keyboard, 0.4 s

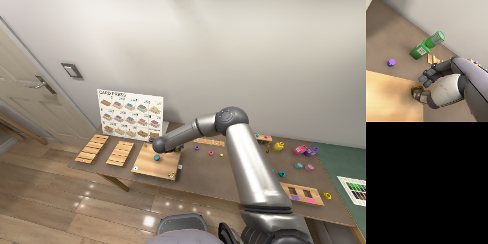R -34 620 341, 0 100 0, 69 0 72, 16, tips 13 25 104, 20 53 105, 5 53 105, -8 34 55. Base. Head -5 49. Camera 1492, 0 75 66, 100 0 0

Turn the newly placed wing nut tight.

> d2 e48
